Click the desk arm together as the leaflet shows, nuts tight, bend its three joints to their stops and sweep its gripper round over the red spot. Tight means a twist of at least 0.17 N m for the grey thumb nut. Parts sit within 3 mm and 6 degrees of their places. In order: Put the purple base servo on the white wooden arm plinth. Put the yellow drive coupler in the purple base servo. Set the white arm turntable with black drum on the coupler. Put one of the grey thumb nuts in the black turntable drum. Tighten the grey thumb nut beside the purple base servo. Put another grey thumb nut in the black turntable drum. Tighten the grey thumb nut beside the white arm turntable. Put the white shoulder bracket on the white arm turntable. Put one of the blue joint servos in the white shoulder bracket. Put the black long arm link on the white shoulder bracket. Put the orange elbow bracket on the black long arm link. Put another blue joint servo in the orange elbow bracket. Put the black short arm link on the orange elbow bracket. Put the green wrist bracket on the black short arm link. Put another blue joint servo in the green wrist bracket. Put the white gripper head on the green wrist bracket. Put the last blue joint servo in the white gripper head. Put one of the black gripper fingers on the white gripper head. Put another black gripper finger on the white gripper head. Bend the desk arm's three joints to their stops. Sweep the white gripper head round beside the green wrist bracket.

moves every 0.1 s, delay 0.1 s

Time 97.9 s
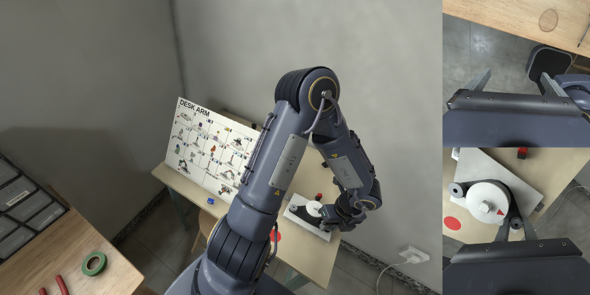C549 R589674312499600500599501512029e541557332 L389626161500600500541500591110e462560138

R500500500500454500500
R499500500500453500500
R499499500500457499500
R500499500500474499500
R500500500500490500500
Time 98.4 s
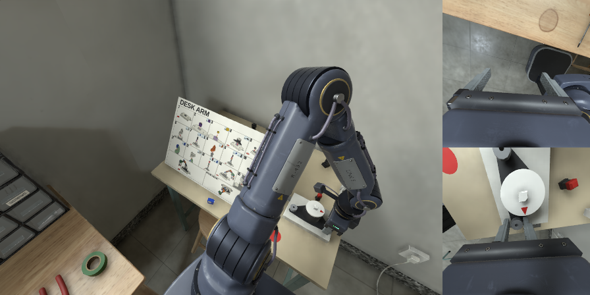C549 R589674312500600500559500580029e543554327 L389626161500600500541500591110e462560138

hold
R500500500500500500471
hold
hold
hold
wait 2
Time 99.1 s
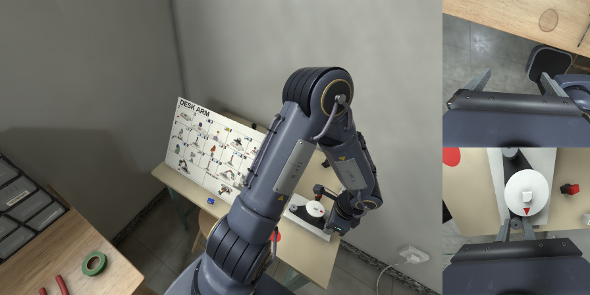C549 R589674312500600500556500583024e543554326 L389626161500600500541500591110e462560138

R499499500500504500500
R499499500500523500500
R499499500500543500500e495506511
R499499500500551500500
R499499500500554500500
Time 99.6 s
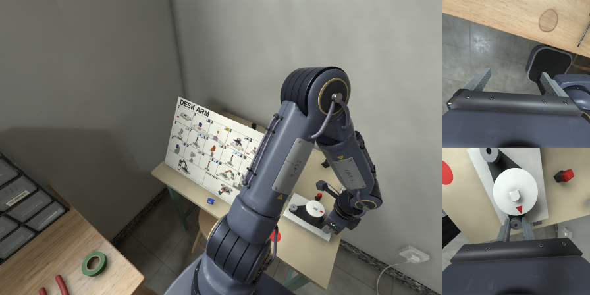C549 R589674312500600500580500560024e542555328 L389626161500600500541500591110e462560138

R499499500500553500500
R499499500500555500500
R499499500500555500500
R499499500500554500500e495511514
R499499500500553500500
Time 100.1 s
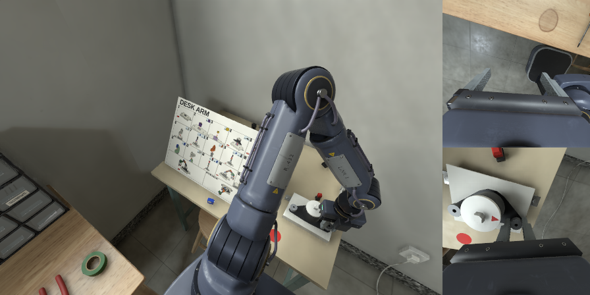C549 R589674312500600500593500464024e540559334 L389625161500600500541500591110e462560138

R499499500500554500500
R499499500500553500500
R499499499500553500500e496513514
R499499499500554500500
R499499499500554500500
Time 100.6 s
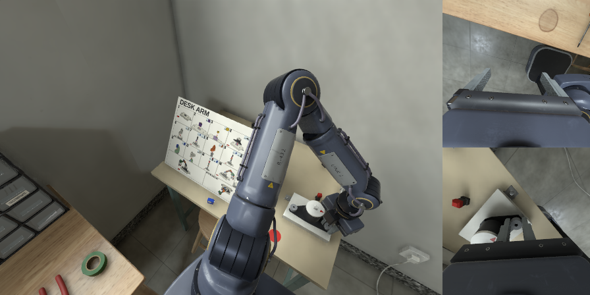C549 R589674312500600500520500402024e537565342 L389625161500600500541500591110e462560138

R499499499500555500500
R499499499500554500500e495516513
R499499499500554500500
R499499499500554500500
R499499499500555500500e497515511
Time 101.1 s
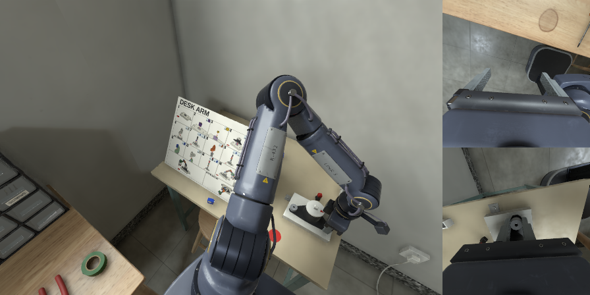C549 R589674312500600500429500430024e535572349 L389625161500600500541500591110e462560138

R499499499500554500500
R499499499500554500500
R499499499500555500500e496515510
R499499499500554500500
R499499499500554500500
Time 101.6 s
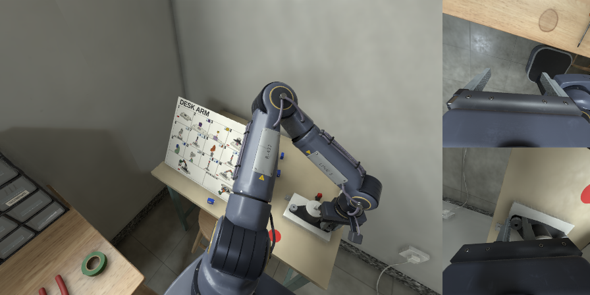C549 R589674312500600500403500524024e533580354 L389625161500600500541500591110e462560138

R499499499500554500500e497515508
R499499499500550500500
R499499499500532500500
R499499499500511500500
hold
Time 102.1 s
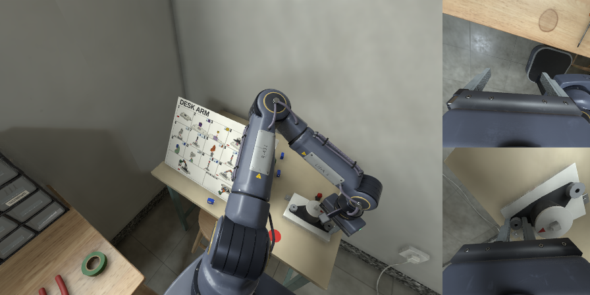C549 R589674312500600500455500589024e532587357 L389625161500600500541500591110e462560138

hold
R499499499500500500510
R499499499500500500505
hold
hold
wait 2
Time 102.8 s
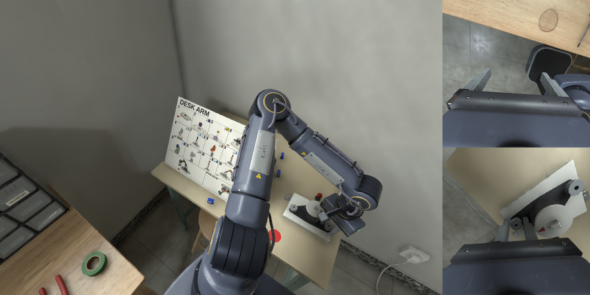C549 R589674312500600500457500590029e532587357 L389626161500600500541500591110e462560138

R500500500500496500500
R500500500500477500500
R500499500500457500500e501491496
R500499500500448500500
R500500500499447500500
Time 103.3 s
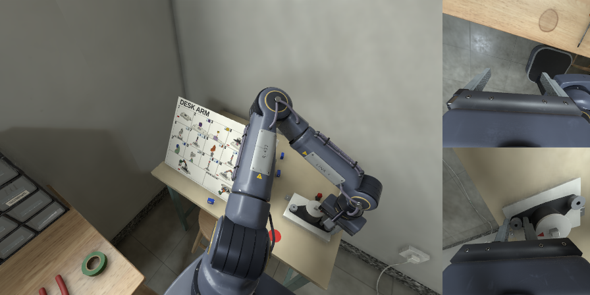C549 R589674312500600500430500572029e533584356 L389626161500600500541500591110e462560138

R499500500500446500500e502486492
R499499499500446500500
R500499499500446500500
R500499500500447500500e503487491
R500500501500446500500
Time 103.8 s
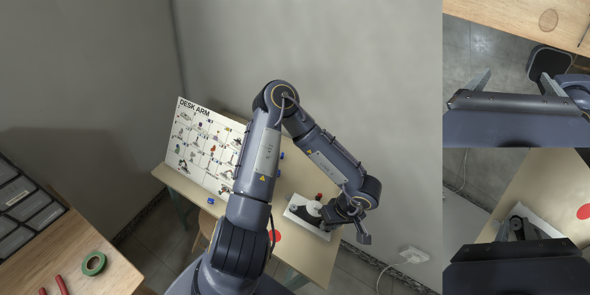C549 R589674312500600500402500480029e534576352 L389625161500600500541500591110e462560138

R499500500500445500500
R500499500500446500500
R500499500500447500500e504488490
R500499500500447500500
R500500500500446500500
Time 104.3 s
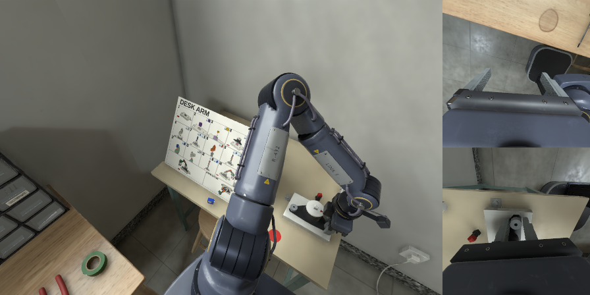C549 R589674312500600500465500406029e536569346 L389625161500600500541500591110e462560138

R500500500500446500500
R500499499499447500500
R500499500499446500500e503490489
R499500500500447500500
R500500500500445500500
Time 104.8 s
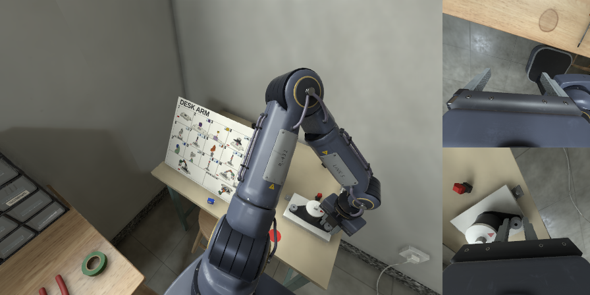C549 R589674312500600499560500420029e538562339 L389626161500600500541500591110e462560138

R500499500500446500500
R500499500500446500500
R499500500500447500500e503494490
R499500500500447500500
R499500500500446500500
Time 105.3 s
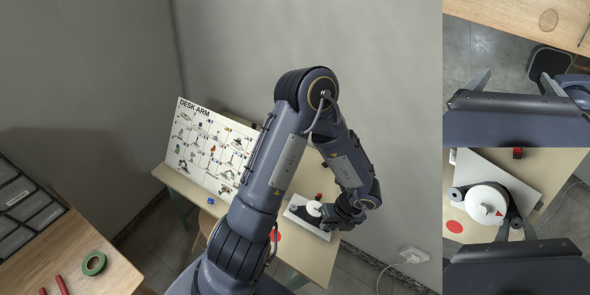C549 R589674312500600500600500508029e541557332 L389626161500600500541500591110e462560138

R500499500500447500500
R500499500500450500500
R500499500500468500500
R500500500500488500500
R500500500500498500500
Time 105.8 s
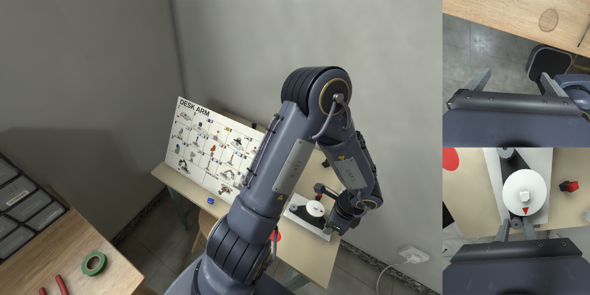C549 R589673312500600500558500581029e542554327 L389625161500600500541500591110e462560138

R500500500500500500471
hold
hold
hold
hold
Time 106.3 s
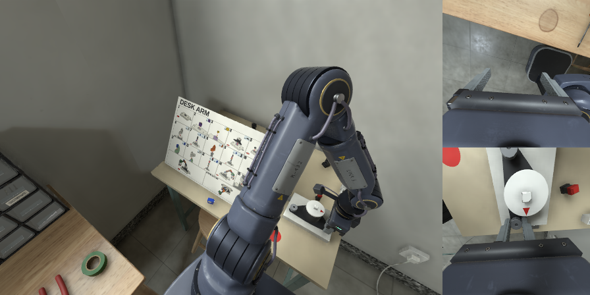C549 R589674312500600500556500583024e542554327 L389625161500600500541500591110e462560138

hold
R499500500500523500500
R499500500500545500500
R499500500500553500500e495507513
R499500500500554500500
R499500500500554500500
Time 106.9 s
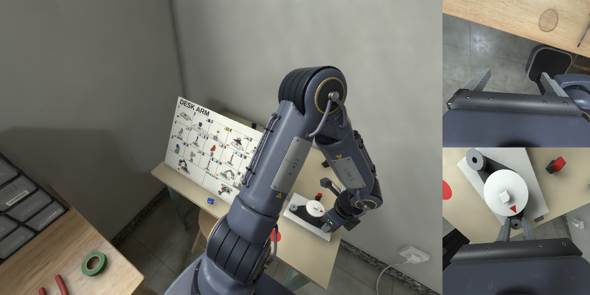C549 R589674312500600500590500543024e541556330 L389625161500600500541500591110e462560138

R499500500500553500500
R499500500500553500500
R499499500500554500500e495510515
R499499500500553500500
R499499500500555500500
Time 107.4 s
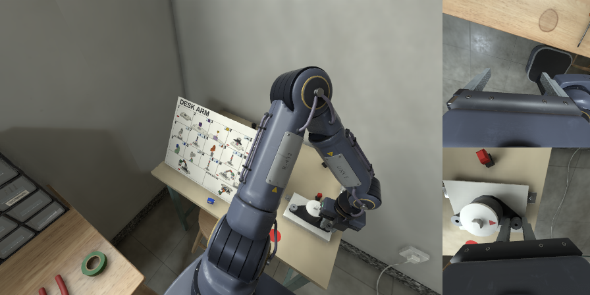C549 R589674312500600500585500447024e539560336 L389625161500600500541500591110e462560138

R499499499500555500500
R499499499500553500500e495513514
R499499499500555500500
R499499499500554500500
R499499499500554500500
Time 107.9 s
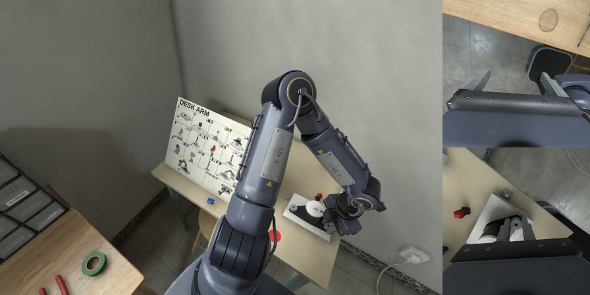C549 R589674312500600500500500400024e536567344 L389626161500600500541500591110e462560138

R499499499500554500500e495516514
R499499499500554500500
R499499499500554500500
R499499499500554500500
R499499499500554500500e496516511
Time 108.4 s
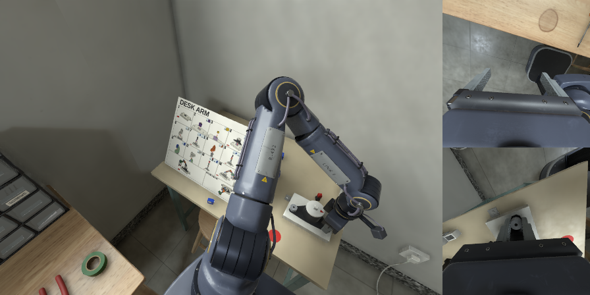C549 R589674312500600500416500446024e534574350 L389626161500600500541500591110e462560138

R499499499500554500500
R499499499500554500500
R499499499500555500500e497515508
R499499499500554500500
R499499499500553500500
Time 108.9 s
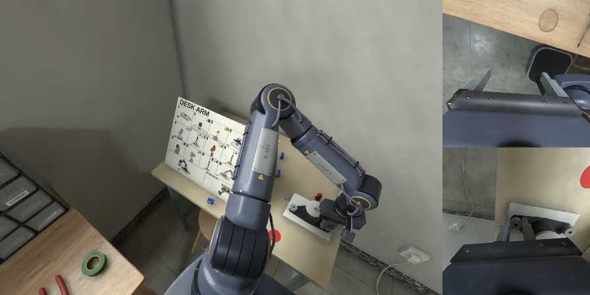C549 R589674312500600500410500543024e533582355 L389625161500600500541500591110e462560138

R499499499500550500500e498513507
R499499499500531500500
R499499499500511500500
hold
hold
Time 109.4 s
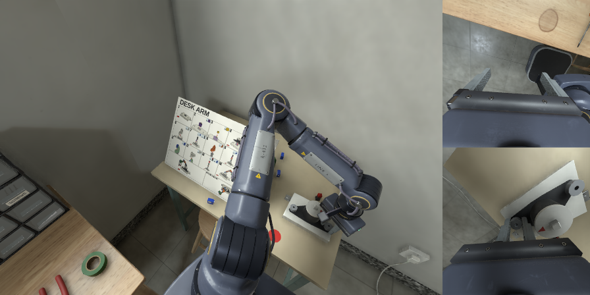C549 R589674312500600500457500590024e532587358 L389626161500600500541500591110e462560138

R499499499500500500510
R499499499500500500505
hold
hold
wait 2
R500500500500487500500
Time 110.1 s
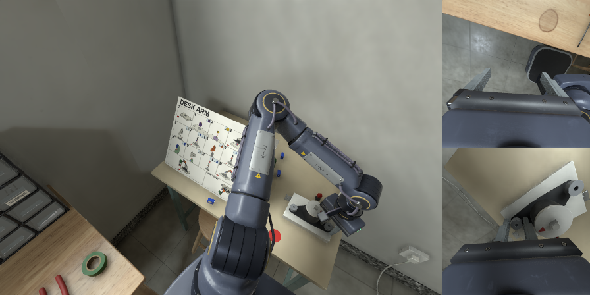C549 R589674312500600500457500590029e532587358 L389626161500600500541500591110e462560138

R500500500500466500500
R500499500500451500500e502489494
R500499500500446500500
R500500500500446500500
R500500500500447500500e503487493
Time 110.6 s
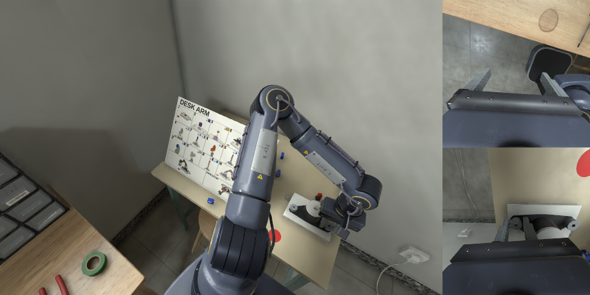C549 R589674312500600500408500539029e533583355 L389625161500600500541500591110e462560138

R499499500500446500500
R499499500500447500500
R500499499500446500500e503487490
R500500500500446500500
R500500500500446500500
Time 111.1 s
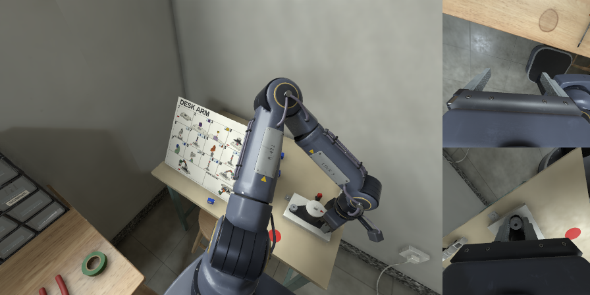C549 R589674312500600500418500443029e534575351 L389625161500600500541500591110e462560138

R500499500500447500500
R500499500500446500500e504487490
R500500500500446500500
R500500500499445500500
R500499500499445500500
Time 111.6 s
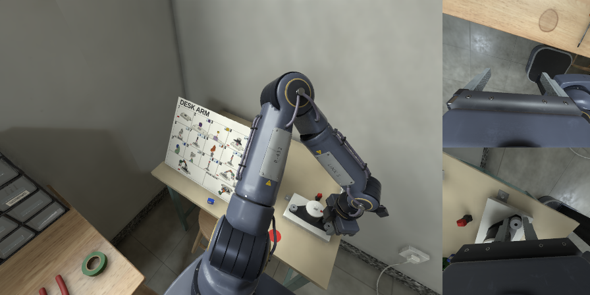C549 R589674312500600500504500400029e537568344 L389626161500600500541500591110e462560138

R499499500500446500500
R499500500500447500500e504490488
R500500500500446500500
R500499500500447500500
R500499500500446500500
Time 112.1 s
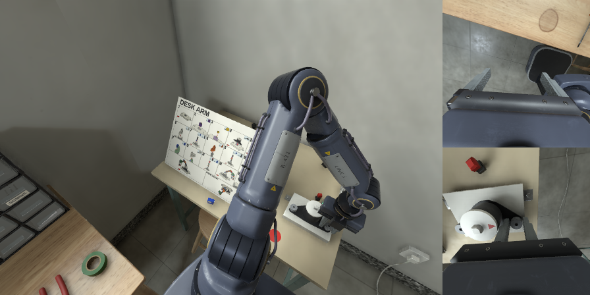C549 R589674312500600500587500450029e539561337 L389626161500600500541500591110e462560138

R499500500500446500500
R500500500500446500500e503494490
R500499500500447500500
R500499500500447500500
R500499500500446500500
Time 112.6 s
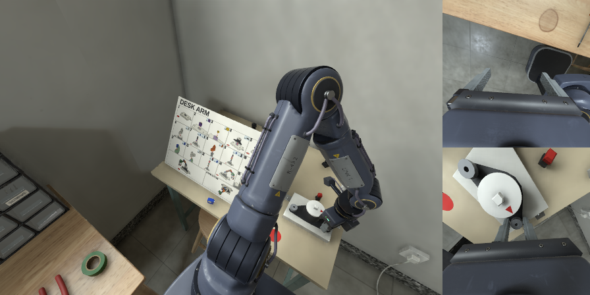C549 R589673312500600500588500547029e541556331 L389625161500600500541500591110e462560138

R500500500500458500500
R500500500500479500500
hold
hold
R499499500500501500471
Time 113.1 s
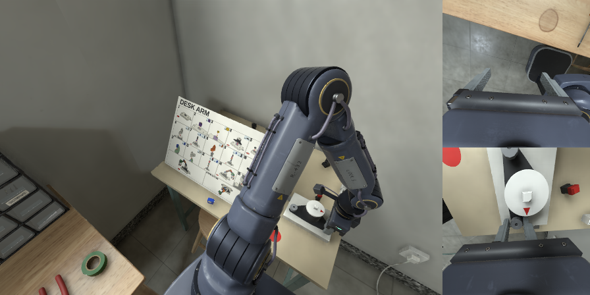C549 R589674312499600500556501583029e542554327 L389625161500600500541500591110e462560138

hold
hold
hold
hold
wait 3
R499500499500522500500
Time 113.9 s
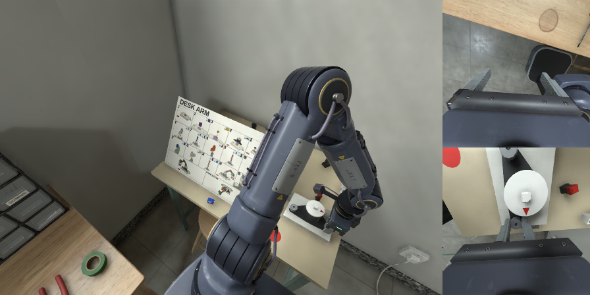C549 R589673312500600500557500582024e542554327 L389625161500600500541500591110e462560138

R499500499500544500500
R499500499500554500500e496508514
R499500499500554500500
R499500499500555500500
R499500499500554500500
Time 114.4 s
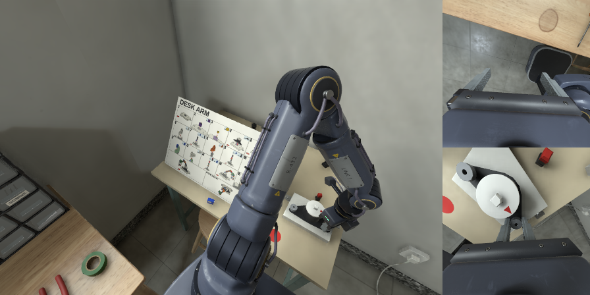C549 R589674312500600500597500524024e541557331 L389625161500600500541500591110e462560138

R499500499500554500500
R499500499500555500500
R499500499500554500500e495512515
R499500499500555500500
R499500499500556500500
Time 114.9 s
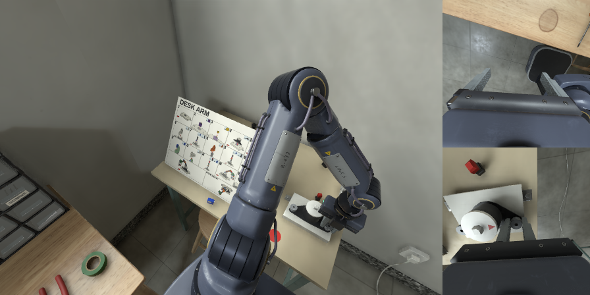C549 R589674312500600500573500432024e538561338 L389625161500600500541500591110e462560138

R499500499500556500500
R499500499500554500500e496515515
R499500499500554500500
R499500499500555500500
R499500499500555500500e496516513
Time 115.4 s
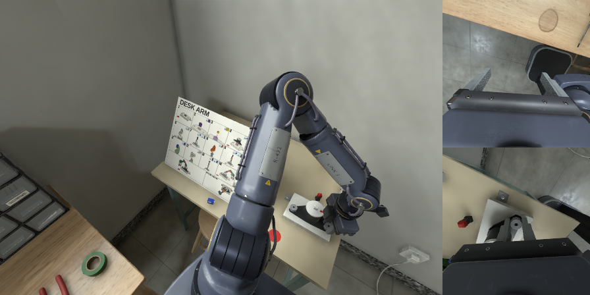C549 R589674312500600500482500402024e536568345 L389626161500600500541500591110e462560138

R499500499500555500500
R499500500500555500500
R499500500500555500500e496516511
R499500500500554500500
R499500500500554500500e497516510
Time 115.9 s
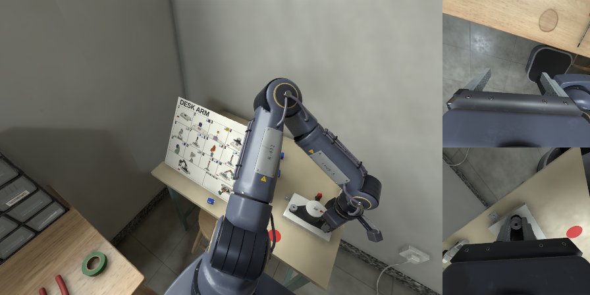C549 R589674312500600499407500464024e534576352 L389626161500600500541500591110e462560138

R499500500500555500500
R499500500500554500500
R499500500500554500500e498514507
R499500500500554500500
R499500500500551500500e498514507
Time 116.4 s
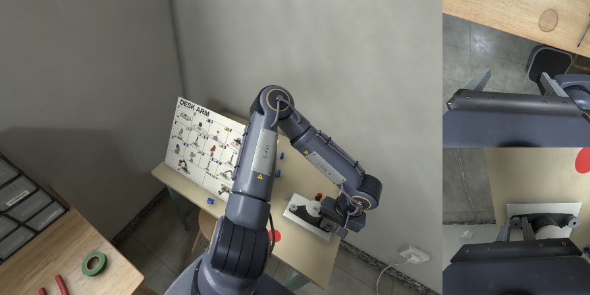C549 R589674312499600500420500560024e533584356 L389626161500600500541500591110e462560138

R499500499500531500500
hold
hold
R499500500500500500500
hold
hold
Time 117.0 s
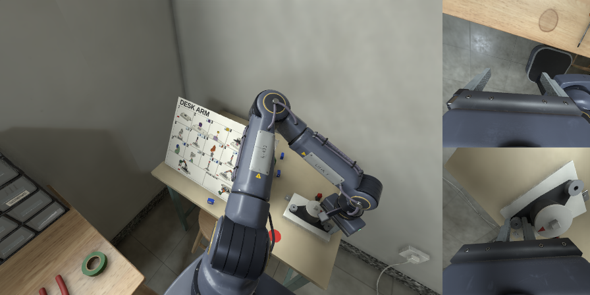C549 R589674312499600500457500590024e532588358 L389626161500600500541500591110e462560138

R499500500500499500510
R499500499500499500505
hold
R500499500
R500499500500496500500
R500500500500478500500
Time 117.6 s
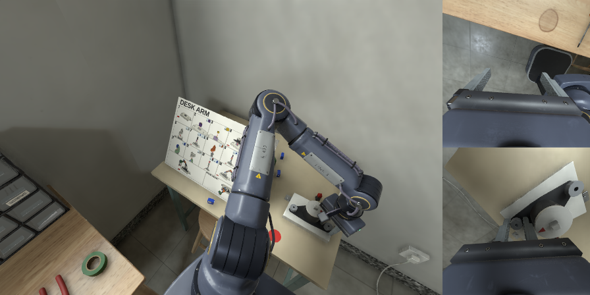C549 R589674312499600500457500590029e532587358 L389626161500600500541500591110e462560138

R500500500500459500500e501491496
R500499500500449500500
R500499500500447500500e501488494
R500500500500448500500
R500500500500447500500
